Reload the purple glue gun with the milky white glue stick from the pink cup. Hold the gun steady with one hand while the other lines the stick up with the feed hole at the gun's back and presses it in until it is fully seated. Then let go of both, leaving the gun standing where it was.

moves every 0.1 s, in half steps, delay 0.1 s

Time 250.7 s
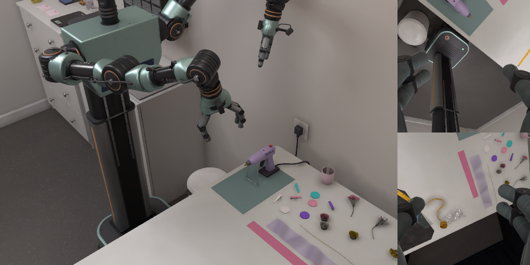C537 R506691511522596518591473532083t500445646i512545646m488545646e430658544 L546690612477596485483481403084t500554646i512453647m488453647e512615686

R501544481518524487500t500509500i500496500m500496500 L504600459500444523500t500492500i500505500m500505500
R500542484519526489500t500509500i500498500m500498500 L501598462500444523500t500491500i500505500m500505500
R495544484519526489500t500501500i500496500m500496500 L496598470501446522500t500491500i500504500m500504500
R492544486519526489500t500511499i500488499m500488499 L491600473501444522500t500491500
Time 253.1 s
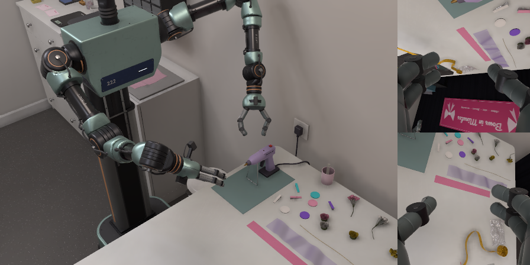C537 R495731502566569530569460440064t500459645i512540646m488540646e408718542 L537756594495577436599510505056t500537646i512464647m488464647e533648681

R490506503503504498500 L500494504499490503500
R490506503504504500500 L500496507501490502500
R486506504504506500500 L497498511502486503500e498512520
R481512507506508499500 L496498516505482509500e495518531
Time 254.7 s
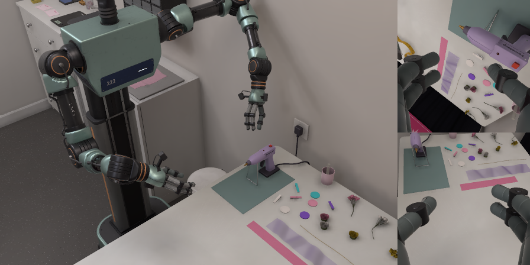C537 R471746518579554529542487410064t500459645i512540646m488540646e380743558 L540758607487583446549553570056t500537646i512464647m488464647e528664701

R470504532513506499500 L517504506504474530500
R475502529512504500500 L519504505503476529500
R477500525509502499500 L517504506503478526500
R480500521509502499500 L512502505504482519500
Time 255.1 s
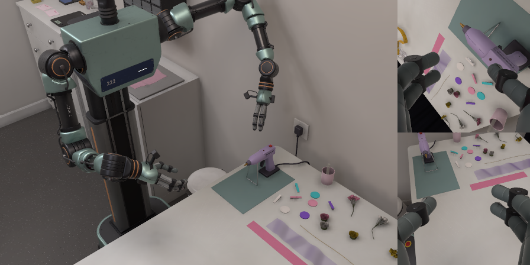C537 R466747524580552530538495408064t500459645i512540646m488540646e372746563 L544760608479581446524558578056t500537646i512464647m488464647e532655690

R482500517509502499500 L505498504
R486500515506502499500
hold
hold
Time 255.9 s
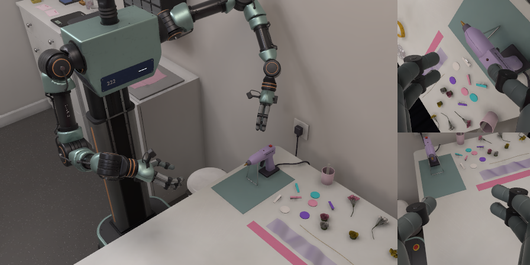C537 R463747528581550532536500407064t500459645i512540646m488540646e368747566 L546761609477581446516558580056t500537646i512464647m488464647e533654687

R494496501
hold
hold
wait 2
L497496502501498502500
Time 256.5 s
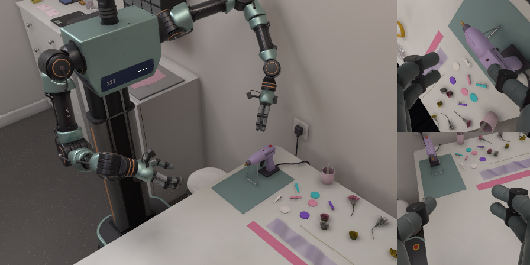C537 R463747528581550532536500407064t500459645i512540646m488540646e367747565 L546761609477581446516558580056t500537646i512464647m488464647e533654687

L499492503499498503500
L503486505498498504500
L505480509496496505500
L505478513497496506500
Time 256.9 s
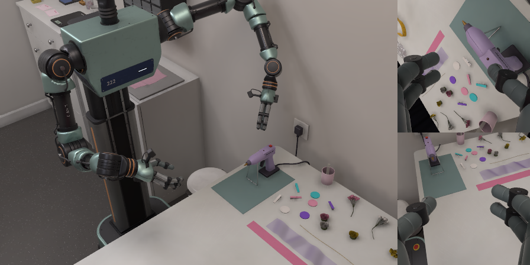C537 R463747528581550532536500407064t500459645i512540646m488540646e367747565 L547759609476580445513559580056t500537646i512464647m488464647e532654688

L506476515496496509500
L510476517497494511500
L509478520497492511500
L509482523500492512500
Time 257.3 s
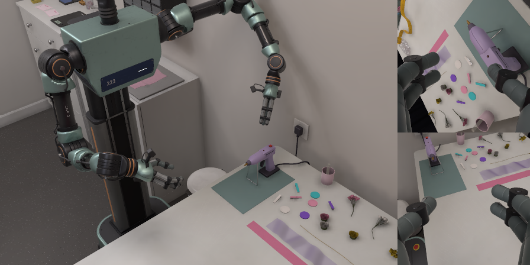C537 R463747528581550532536500407064t500459645i512540646m488540646e367747565 L549755612473577442506561579056t500537646i512464647m488464647e530659697

L508486525501490513500
L508492525505488516500e480560537
L505500525507488517500e475572533
L504508523511488515500e476576523
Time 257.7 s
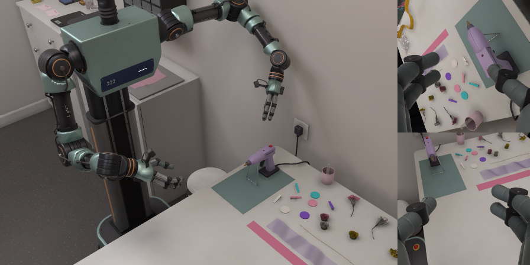C537 R463747528581550532536500407064t500459645i512540646m488540646e367747565 L551753617470575441494560580056t500537646i512464647m488464647e525671706

L504514519512486516500e474588515
L501520513515482517500e479592503
L500528507517482518500
L497530499519482517500
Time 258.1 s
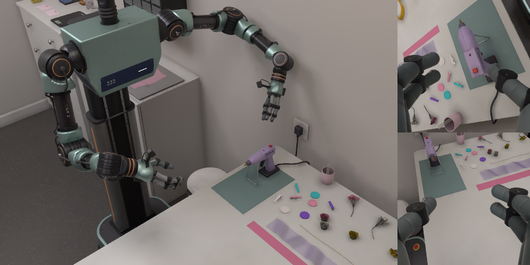C537 R463747528581550532536500407064t500459645i512540646m488540646e368747565 L553758620467577445476549584056t500537646i512464647m488464647e520693709

L495532491522480517500
L493532483523480516500
L490530476523480516500
L489524469523480516500
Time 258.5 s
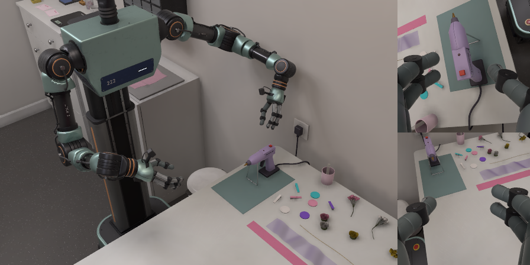C537 R463747528581550531536500407064t500459645i512540646m488540646e368747565 L552764618464580452461534586056t500537646i512464647m488464647e517707703

L487520466522482515500
L486516464521484513500
L486512464520484511500
L487506466519486509500
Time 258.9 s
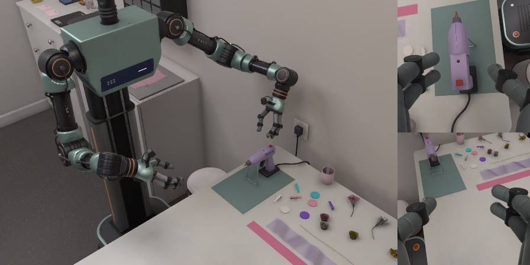C537 R463747528581550531536500407064t500459645i512540646m488540646e368747566 L550769611461583460448516584056t500537646i512464647m488464647e515720690

L486502469518488508500
L488500472515490505500
L490498478511492503500
L492498486506496503500
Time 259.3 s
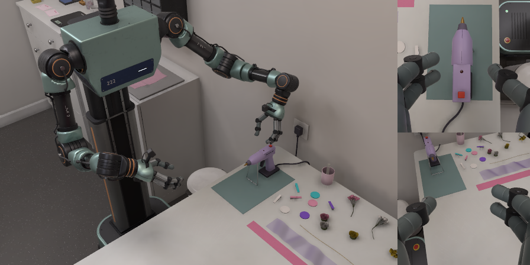C537 R463747528581550532536500407064t500459645i512540646m488540646e368747566 L548770605460585467440503580056t500537646i512464647m488464647e513726679

L493498492504498502500
hold
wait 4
L496494500
L494494501
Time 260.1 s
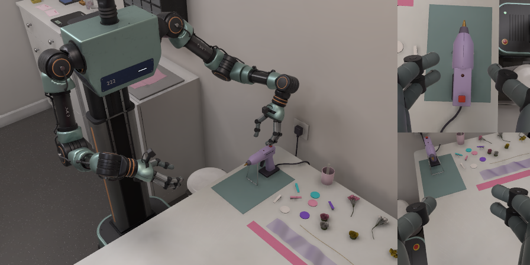C537 R463747528581550532536500407064t500459645i512540646m488540646e367747566 L547770603459586469439500579056t500537646i512464647m488464647e513727675

hold
hold
L498498501
L499500503
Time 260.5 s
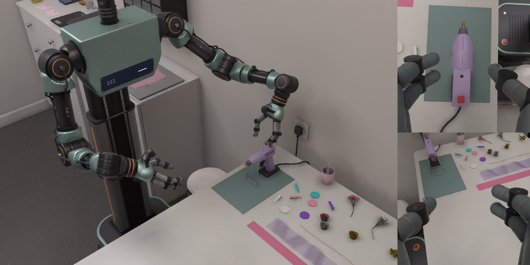C537 R463747528581550532536500407064t500459645i512540646m488540646e367747566 L547770603459586469439500579056t500537646i512464647m488464647e513727676

L502510503
L507522508
L511534510
L513540511
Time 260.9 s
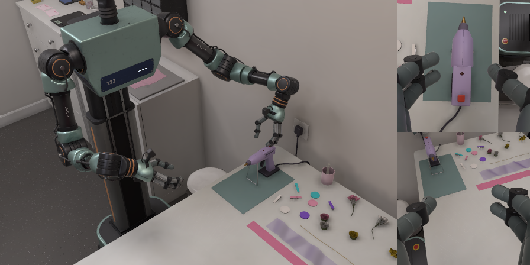C537 R463747528581550532536500407064t500459645i512540646m488540646e367747566 L548773604459586468439500579056t500537646i512464647m488464647e513727676

L513542511502498499500
L512544512t500497500i500503500m500503500
L509546511t500494499i500504499m500504499
L505544509t500497500i500503500m500503500
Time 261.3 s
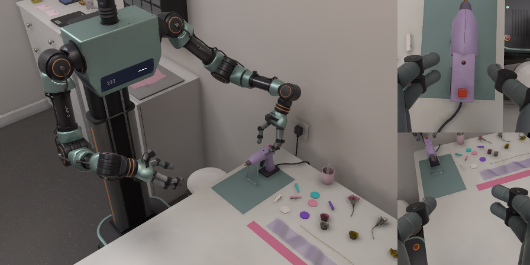C537 R463747528581550532536500407064t500459645i512540646m488540646e367747566 L551782606459586469438499579053t500536646i512465647m488465647e512728673

L503536505t500494499i500504500m500504500
L501526502t500488498i500510499m500510499
L498516501t500497500i500502500m500502500
L498510501t500502500
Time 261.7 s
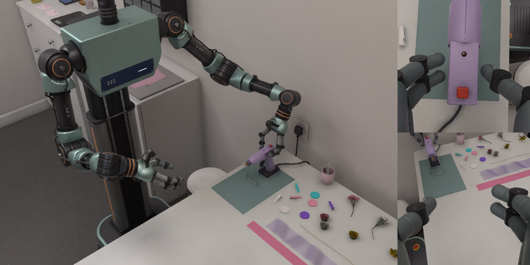C537 R463747528581550532536500407064t500459645i512540646m488540646e367747566 L552790607459586469438499579037t500526644i512472646m488472646e511730671

Lt500505501
hold
hold
Lt500496500i500505500m500505500
hold
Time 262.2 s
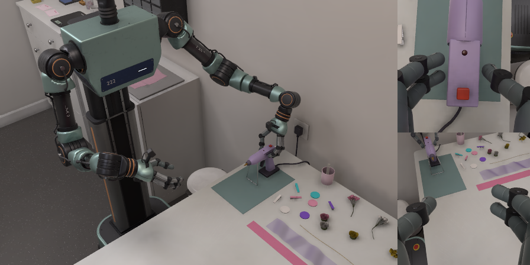C537 R463747528581550532536500407064t500459645i512540646m488540646e367747566 L552791607459586469438500579043t500530645i512470646m488470646e511730670

Lt500495500
Lt500496500i500504500m500504500
Lt500496500i500504500m500504500
Lt500496500i500504500m500504500
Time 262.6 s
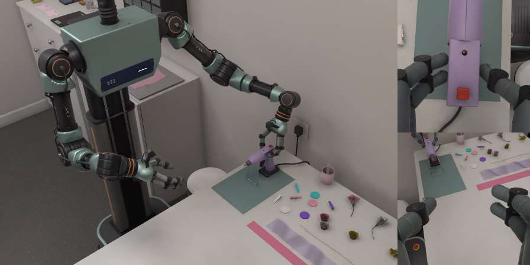C537 R463747528581550532536500407064t500459645i512540646m488540646e367747566 L552791607459586469438500579033t500525645i512475646m488475646e511730670

Lt500498500i500499500m500499500
Lt500489497i500508498m500508498
Lt500478491i500517494m500517494
Lt500470485i500525490m500525490
hold
Lt500471485i500525490m500525490
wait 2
L498490501
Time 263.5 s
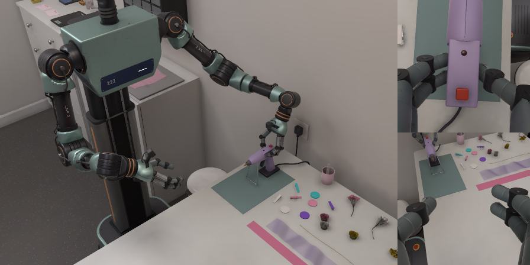C537 R463747528581550532536500407064t500459645i512540646m488540646e367747566 L552791607459586469438500579026t500521644i512478646m488478646e511730670

L497484499
L497472499
L494466497
L480464486500502500500
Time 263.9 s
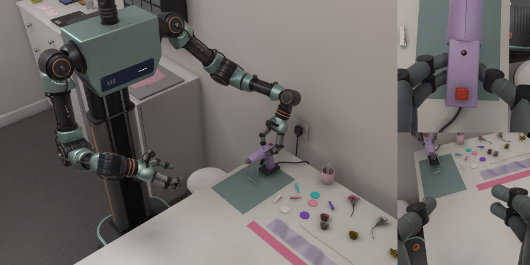C537 R463747528581550532536500407064t500459645i512540646m488540646e367747566 L552788607460586469438499579025t500521644i512478646m488478646e511730671

L462470471498504501500
L443482454498508501500
L428490440500510500500
L419494434500512500500
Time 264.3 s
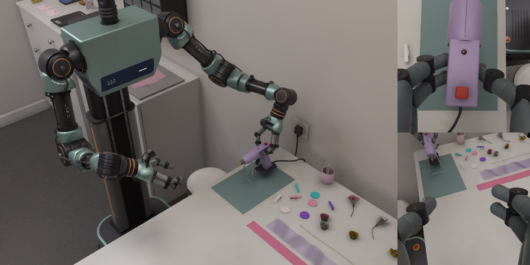C537 R463747528581550532536500407064t500459645i512540646m488540646e367747566 L544783600458586470441500581025t500521644i512478646m488478646e509731671

L417494433498510501500
L417496433498510501500
L419496434498510501500
L422494434500512500500
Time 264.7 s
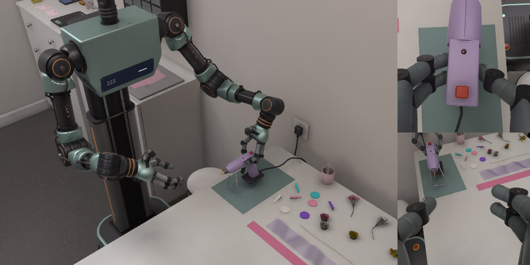C537 R463747528581550532536500407064t500459645i512540646m488540646e367747566 L528783587457586473447500585025t500521644i512478646m488478646e500738662

L422494434500512500500
L419496434498512501500
L419496434498512501500
L419496434498510501500
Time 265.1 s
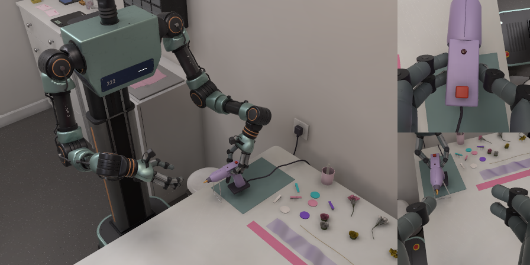C537 R463747527581550532536500407064t500459645i512540646m488540646e367747566 L512783573455586477455500589025t500521644i512478646m488478646e489743649

L423496436500510500500
L431496445500510500500
L442498453498508501500
L454508464499506503500
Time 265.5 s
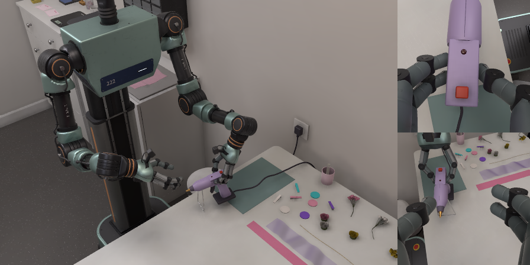C537 R463747527581550532536500407064t500459645i512540646m488540646e367747566 L497783560453586480461500592025t500521644i512478646m488478646e477743636

L469518474500506500500
L483524487
L494524497
L498520504498500501500
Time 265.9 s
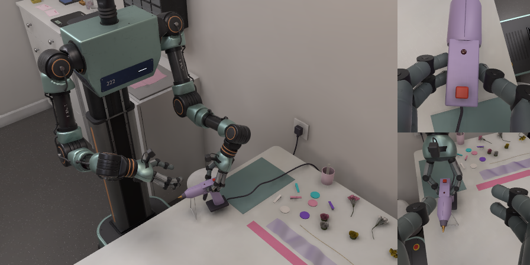C537 R463747527581550532536500407064t500459645i512540646m488540646e367747566 L492788555453586482464500593025t500521644i512478646m488478646e472742630

L500512504
L499508503
L501506502
hold
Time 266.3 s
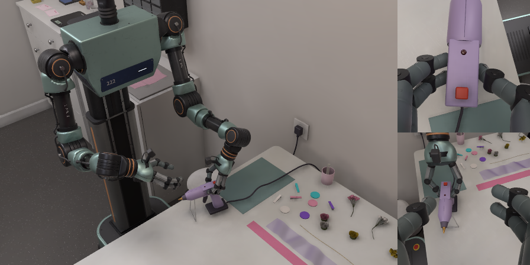C537 R463747527581550532536500407064t500459645i512540646m488540646e367747566 L492791556452586481464500593025t500521644i512478646m488478646e472742631

hold
hold
hold
hold
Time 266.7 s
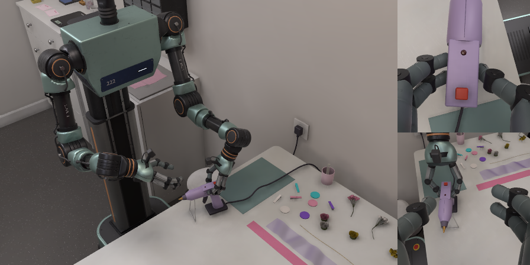C537 R463747527581550532536500407064t500459645i512540646m488540646e367747566 L492791556452586481463500593025t500521644i512478646m488478646e473742631

hold
L496500500t500484494i500515495m500514496
Lt500498500i500502500m500501500
Lt500501500i500499500m500499500
Lt500502500i500497500m500497500
Lt500503500i500497500m500497500
Lt500507500i500493500m500493500
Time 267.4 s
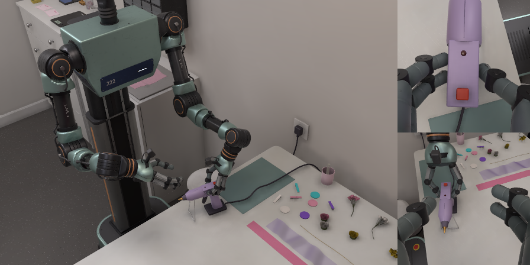C537 R463747527581550532536500407064t500459645i512540646m488540646e367747566 L492791556452586481464500593030t500523645i512476647m488476646e472742630

Lt500511500i500492500m500492500
Lt500511500
Lt500505500
Lt500501500
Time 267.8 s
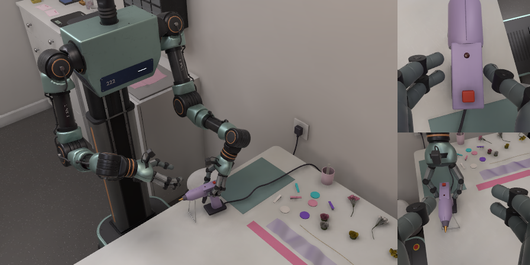C537 R463747527581550532536500407064t500459645i512540646m488540646e367747566 L492791555452586481464500593048t500534645i512468647m488469646e472742630

L502494503t500502500i500497500m500496500
L502484503i500497500
L505472504500498500500
L507460505
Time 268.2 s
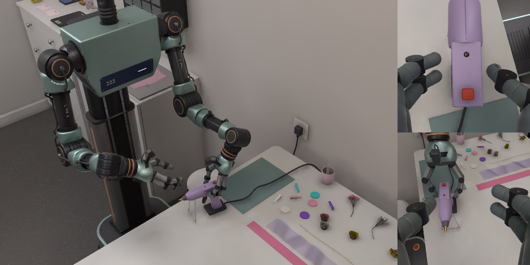C537 R463747527581550532536500407064t500459645i512540646m488540646e367747566 L492789556452586481464500593054t500537645i512465647m488465646e473742631

L517452509500492500500
L526448513500484500500
L540450521500474500500
L557456527500466500500
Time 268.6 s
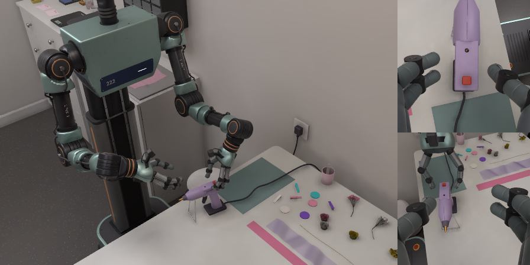C537 R463747527581550532536500407064t500459645i512540646m488540646e367747566 L495781557454586479458500591055t500537645i512465647m488464646e474742632

L567470528497464499500t500493500i500508500m500507500
L569488520488470495500t500488500i500512500m500512500
L574502512479474487500t500488500i500512500m500512500
L591502514470472480500i500503500m500507500
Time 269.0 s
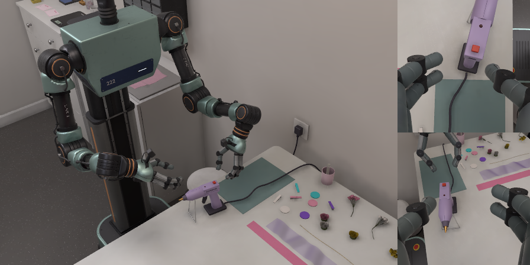C537 R463747527581550532536500407064t500459645i512540646m488540646e367747566 L509775561461586466438503579045t500532645i512470647m488469646e483743641

L606492519465468476500t500493499i500506499m500505499
L613480522461468477500t500499500i500503500m500502500
L609470520460468479500t500494499i500506499m500505499
L605464517458466483500t500483494i500513496m500513496
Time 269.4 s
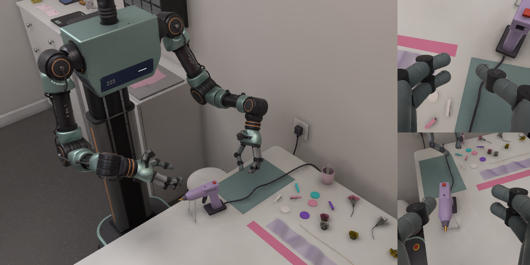C537 R463747527581550532537500407064t500459645i512540646m488540646e367747566 L530774563484579441426530560028t500522645i512478646m488478646e491743659

L601464518458462487500t500499500i500501500m500500501
L596468518458460492500t500493498i500507498m500506499
L594474519459460496500t500508503i500495502m500495502
L595478523461458500500
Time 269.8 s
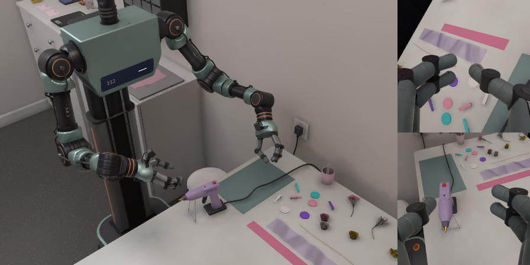C537 R463747528581550532536500407064t500459645i512540646m488540646e367747566 L552767566508559420418550528015t500515643i512484645m488483645e497739675

L594480526460456503500
L589478525461456504500t500503501m500498501
L586476524461454504500
L580474523463454503500
